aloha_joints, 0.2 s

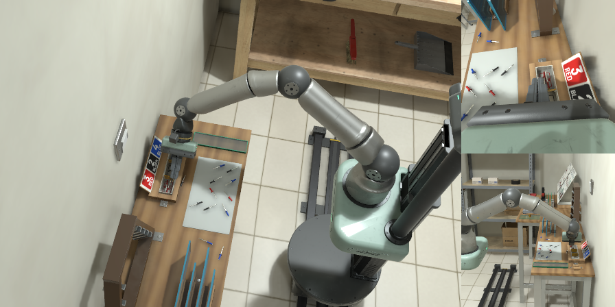R joints 22 56 29 74 25 58 -106, 681 93 60, 3 70 -72, 100 -5 0, 1. Torso joints 505. Camera 445 942 1659, 4 -52 -86, -98 -17 6
[0.382, 0.980, 0.500, 1.291, 0.430, 1.007, -1.850, 0.01, 0.505]

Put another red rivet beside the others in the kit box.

[0.321, 1.040, 0.495, 1.191, 0.405, 1.045, -1.832, 0.00, 0.505]
